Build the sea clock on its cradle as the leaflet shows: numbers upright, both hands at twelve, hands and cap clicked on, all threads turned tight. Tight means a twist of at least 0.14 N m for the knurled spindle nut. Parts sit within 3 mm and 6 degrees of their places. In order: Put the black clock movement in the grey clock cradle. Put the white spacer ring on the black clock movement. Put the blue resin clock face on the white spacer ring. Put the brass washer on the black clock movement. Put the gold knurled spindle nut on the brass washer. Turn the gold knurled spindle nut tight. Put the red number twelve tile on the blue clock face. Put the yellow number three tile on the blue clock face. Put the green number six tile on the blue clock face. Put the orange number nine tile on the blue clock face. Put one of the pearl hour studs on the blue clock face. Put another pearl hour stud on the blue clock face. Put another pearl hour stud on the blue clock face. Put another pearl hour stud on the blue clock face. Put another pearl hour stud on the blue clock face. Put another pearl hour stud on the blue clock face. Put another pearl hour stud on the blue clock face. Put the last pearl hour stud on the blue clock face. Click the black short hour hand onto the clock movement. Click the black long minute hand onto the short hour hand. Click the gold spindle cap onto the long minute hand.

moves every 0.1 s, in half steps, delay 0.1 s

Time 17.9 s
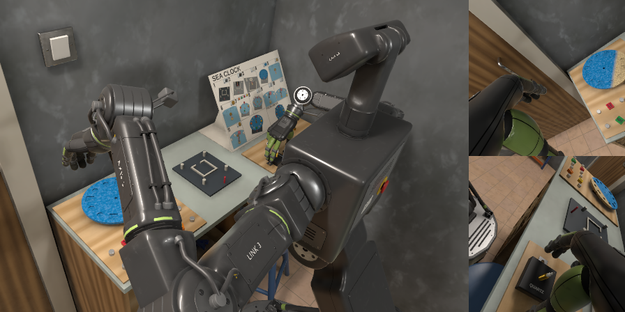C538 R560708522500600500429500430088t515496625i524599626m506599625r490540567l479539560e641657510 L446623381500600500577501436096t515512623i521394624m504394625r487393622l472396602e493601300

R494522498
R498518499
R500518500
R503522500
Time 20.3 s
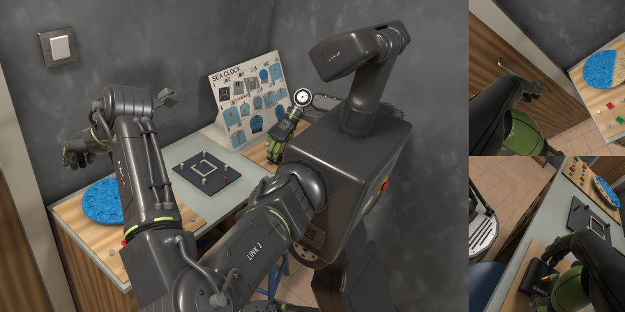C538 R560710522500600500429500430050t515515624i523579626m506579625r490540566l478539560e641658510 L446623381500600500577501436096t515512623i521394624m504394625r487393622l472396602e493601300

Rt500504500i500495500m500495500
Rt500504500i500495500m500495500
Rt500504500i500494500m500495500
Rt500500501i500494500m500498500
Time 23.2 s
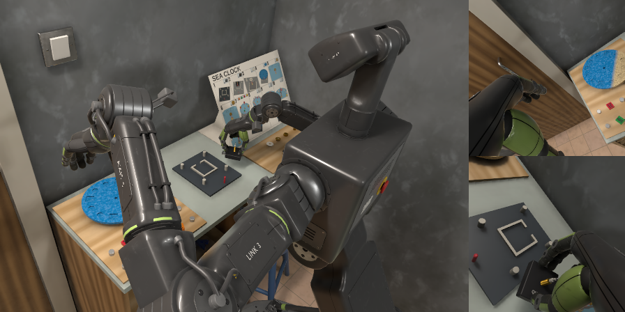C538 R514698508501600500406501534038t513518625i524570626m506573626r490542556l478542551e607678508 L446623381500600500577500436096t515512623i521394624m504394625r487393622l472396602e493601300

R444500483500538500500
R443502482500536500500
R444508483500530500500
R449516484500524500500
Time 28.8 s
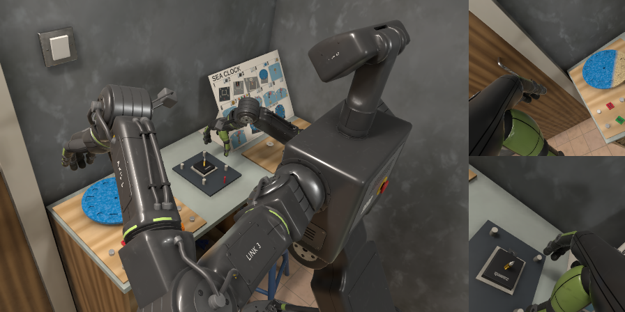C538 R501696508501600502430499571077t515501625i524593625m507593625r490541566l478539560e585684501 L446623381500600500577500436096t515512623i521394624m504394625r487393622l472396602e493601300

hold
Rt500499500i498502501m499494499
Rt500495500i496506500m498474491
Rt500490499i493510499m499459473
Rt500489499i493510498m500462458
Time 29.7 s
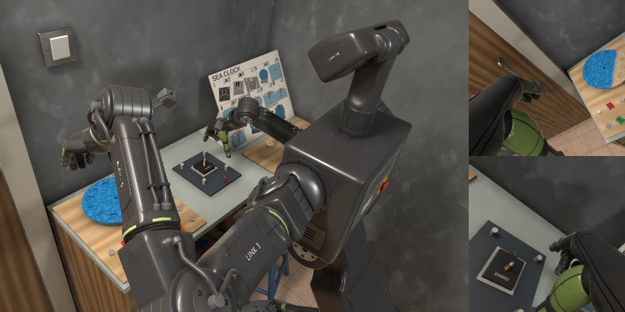C538 R501696508501600502430499571071t515488623i516605624m505545580r490541566l478539560e584684501 L445623381500600500577500436096t515512623i521394624m504394625r487393622l472396602e493601300

R506500502t500505501i499495501
R518500512t500515501i500489501
R535502524t500515500i500487501
R552506535500490500500t500512496i500487494
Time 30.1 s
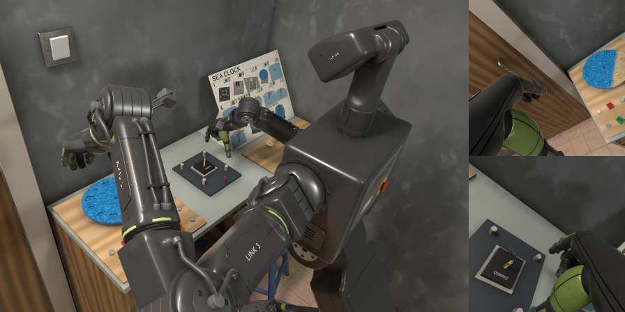C538 R502696509501600502430499571062t515494624i515599625m506544575r490541566l478539560e586684501 L445623381500600500577500436096t515512623i521394624m504394625r487393622l472396602e493601300

R565508540499478502500t500510490i500487487
R570508544500472503500t501511484i501488483e605474529
R570508544500468503500t501509486i501490488e608464526
R567506545499466502500t500504496i500501500
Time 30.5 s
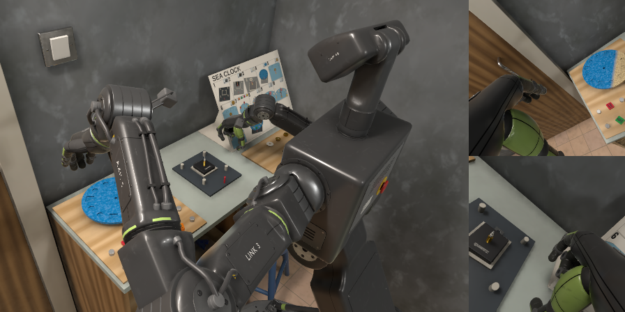C538 R515698517500600502421499561035t516512615i515580613m506544575r490541566l478539560e604681506 L446623381500600500577500436096t515512623i521394624m504394625r487393622l472396602e493601300

R567506545499468502500t499502499i500499499m500500498r500500498l501500498
R568508546499468502500t500503498i500498498m500500499r500499500l501500500
R570508544499468502500t500502497i500497497
R570508544500468503500t501502498i501497499m500500501r500500501l500500501
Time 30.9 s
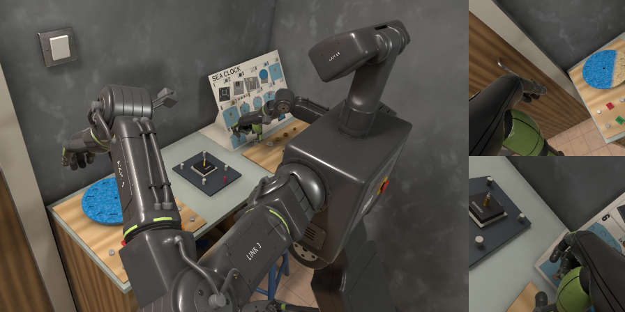C538 R529700526499600501408498540028t516517608i516576608m506544573r490540565l479539559e626671509 L446623381500600501577501436096t515512623i521394624m504394625r487393622l472396602e493602300

R567508545500466503500i500499500
R567508545499466502500t500504499i500496499m500500498r500501498l500501498
R565508543499470502500t500501500i500499500m499500500r500501500l500501500
R559518541500478500500t500503499i500497499m500500499r500500499l500500499
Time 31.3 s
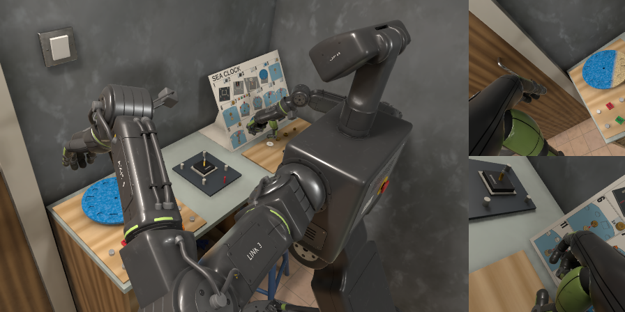C538 R544702536497600500401497516024t516520606i516573607m506544574r490540566l479539559e641656510 L446623381500600501577501436096t515512623i521394624m504394625r487393622l472396602e493602300

R550530533500488500500t500499500i500501500m500500502r500500501l500499501
R530536520500494500500
R515536507t500499501i500502501m500500501
R504524501
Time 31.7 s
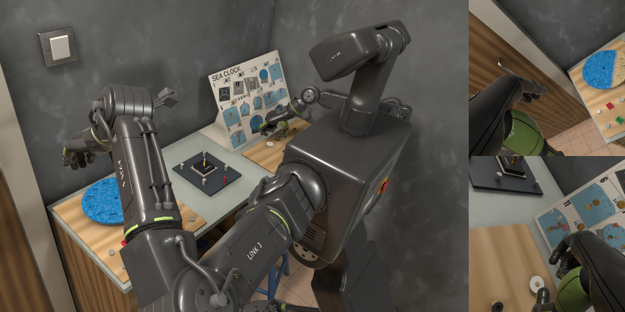C538 R555707543496600500400496504022t516521606i517573607m506543574r490540566l478539559e646653509 L446623381500600500577501436096t515512623i521394624m504394625r487393622l472396602e493601300

hold
hold
hold
hold
hold
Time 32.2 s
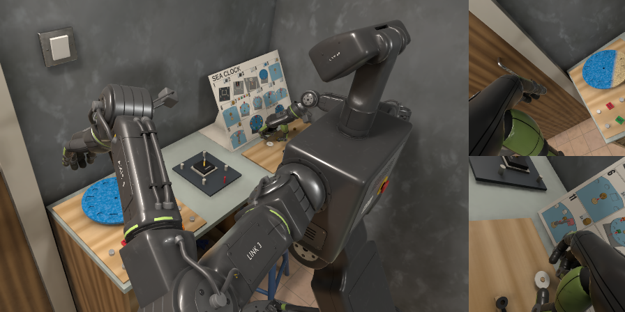C538 R555710543496600500400496504023t516521607i517574608m506544574r490541566l478539559e645654508 L446623381500600500577501436096t515512623i521394624m504394625r487393622l472396602e493601300

R498498499
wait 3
R503506505
R505514509
R503516505
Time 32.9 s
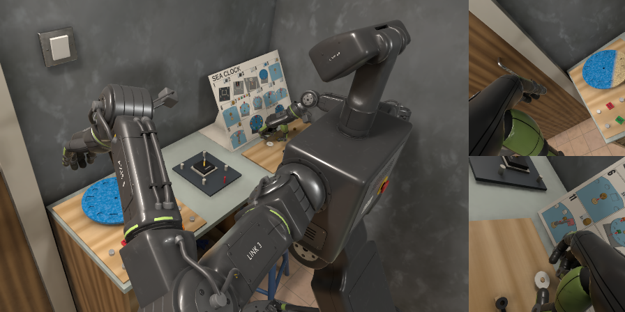C538 R555711544496600500400496504023t516521607i517574608m506544574r490541566l478539559e645655508 L446623381500600500577501436096t515512623i521394624m504394625r487393622l472396602e493601300

R502514501
R500508500
R500502500
hold
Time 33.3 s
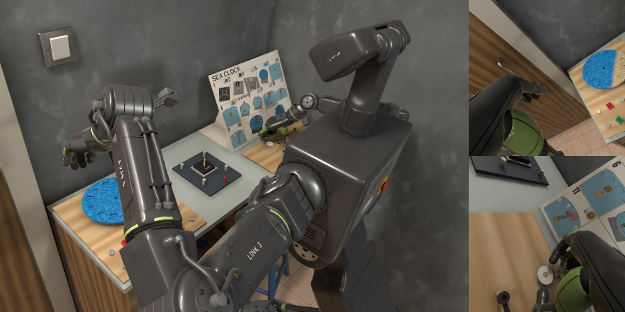C538 R556714544496600500400496504023t516521607i517574608m506544574r490541566l478539559e645656508 L446623381500600500577501436096t515512623i521394624m504394625r487393622l472396602e493601300

hold
Rt501505500i500495500
hold
Ri501495500
Rt500502500i500495500
Ri501495500
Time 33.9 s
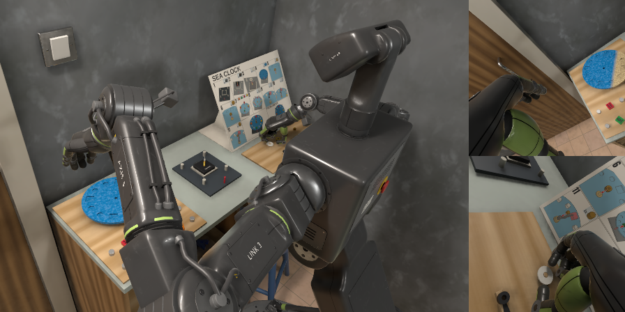C538 R556714545496600500400496504016t517525607i517569608m506543574r490541566l478539559e645656508 L446623381500600500577501436096t515512623i521394624m504394625r487393622l472396602e493601300

Rt500502500i500495500
Rt501503500i501495500
Rt501504500i501495500
Rt500504500i500495500
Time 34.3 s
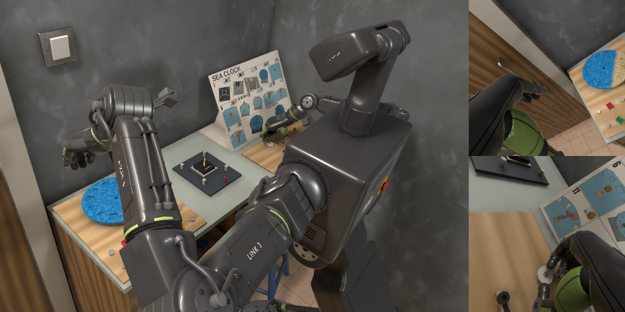C538 R556714545496600500400496504011t517527607i518563608m506543574r490541566l478539559e645656508 L446623381500600500577501436096t515512623i521394624m504394625r487393622l472396602e493601300

Rt500504500i500495500
Ri501495500
Rt500503500i501495500
Rt500503500i501495500
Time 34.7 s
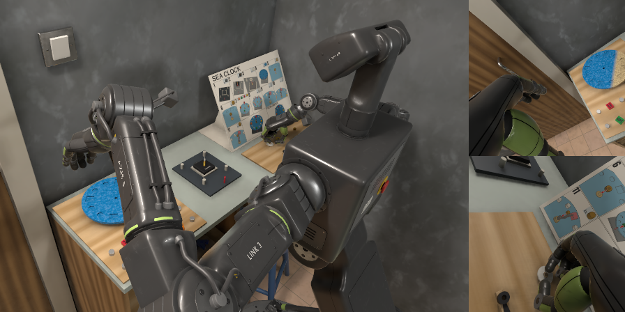C538 R556714545496600500400496504004t518532607i518558608m506543574r490541566l478539559e645656508 L446623381500600500577501436096t515512623i521394624m504394625r487393622l472396602e493601300

Rt500504499i500495499
Rt500504499
Rt500504500i500498500
R500494500t500503500
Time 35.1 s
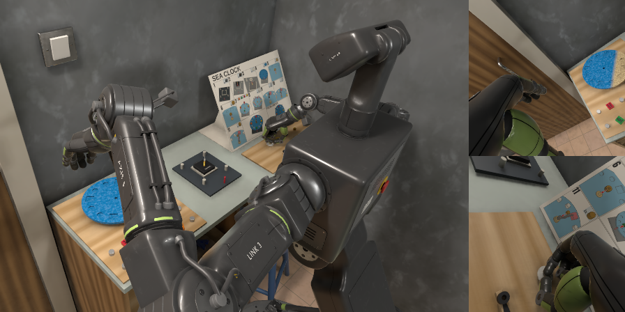C538 R556714545496600500400496504000t518536606i519551608m506543574r490541566l478539559e645656508 L446623381500600500577501436096t515512623i521394624m504394625r487393622l472396602e493601300

R500488500t500504500
R500478500t500505500
R500466500t500501499i500498499
R495454496t500502498i500497498m500500498r500500498l501501498
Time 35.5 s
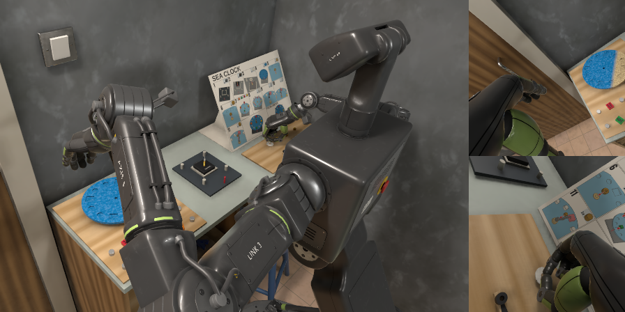C538 R556712545496600500400496504000t517540607i519552609m506543574r490541566l478539559e645655508 L446623381500600500577501436096t515512623i521394624m504394625r487393622l472396602e493601300

R488444490i501497498m500500497r500500497
R469448477m500500497r500500497l501500497
R444462462m500500497r500500497l500500498
R427480448m500500497r500501498l500501498
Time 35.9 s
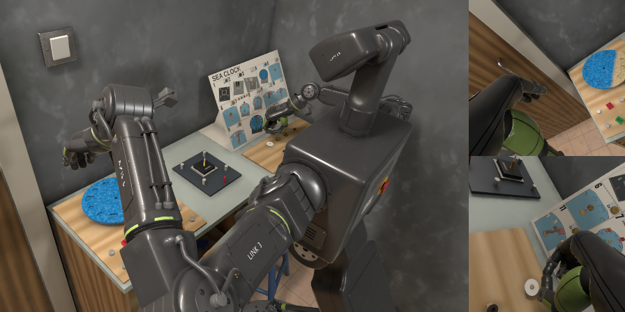C538 R552701542496600500400496504000t517540606i520551608m506543572r490541563l479539557e645650510 L446623381500600500577501436096t515512623i521394624m504394625r487393622l472396602e493601300

R418488443498500499500r500501498
R414490440
R414492440501500498500
R416492439
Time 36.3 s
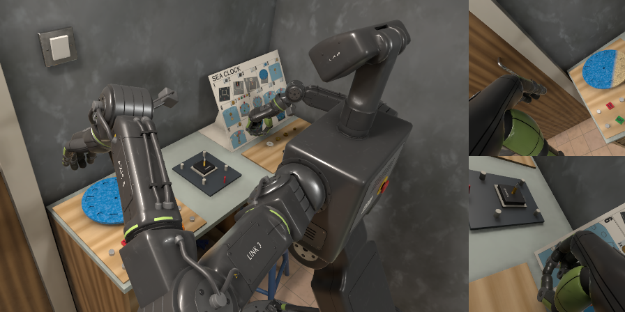C538 R535698531498600499400498504000t517540606i520551608m506543569r490541561l479540555e633660514 L446623381500600500577501436096t515512623i521394624m504394625r487393622l472396602e493601300

R417492440
R417492440500500500500
R417492440
R417492440498500499500
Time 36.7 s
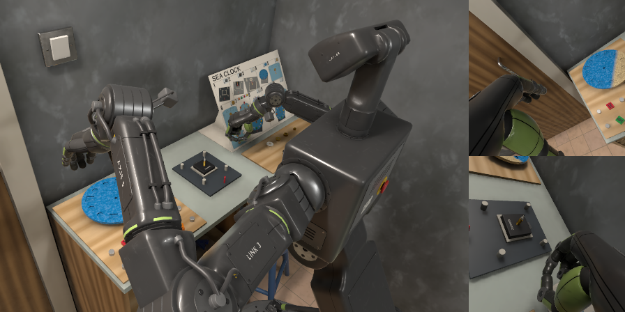C538 R517697518499600500400499505000t517540606i520551608m506543569r490541561l479540555e614670514 L446623381500600500577500436096t515512623i521394624m504394625r487393622l472396602e493601300

R419492441
R425494446
R436502452501500498500
R454512465
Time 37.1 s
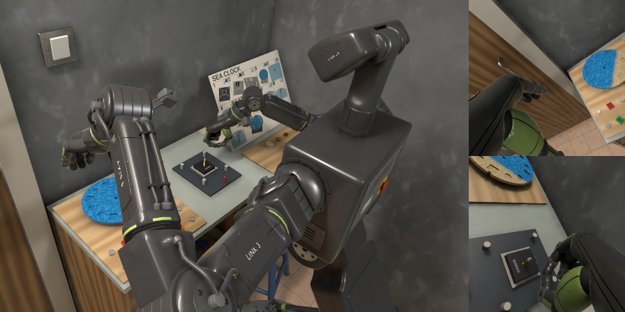C538 R499696505500600499400500505000t517540606i520551608m506543569r490541561l479540555e593675512 L445623381500600500577500436096t515512623i521394624m504394625r487393622l472396602e493601300

R477522481
R494520492
R501510498t500501499i500498499
hold
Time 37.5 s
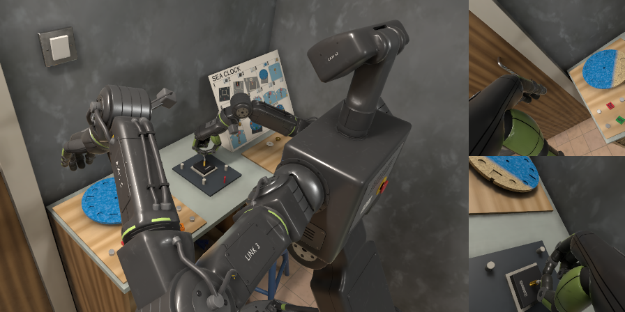C538 R491700500501600500400501505000t517540606i520551608m506543569r490541561l479540555e586677509 L445623381500600500577500436096t515512623i521394624m504394625r487393622l472396602e493601300

hold
Ri500499499
hold
R503498500
